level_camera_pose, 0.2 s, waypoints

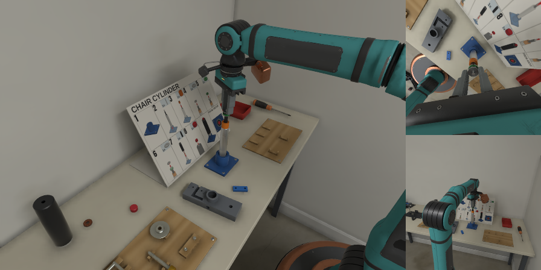R 91 427 718, 0 100 0, -43 0 90, 23. Base. Camera 1455, 2 60 80, 100 -3 0
R523607429500600500457500590023 B500500500

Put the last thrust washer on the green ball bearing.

R523608429500600500457500590000
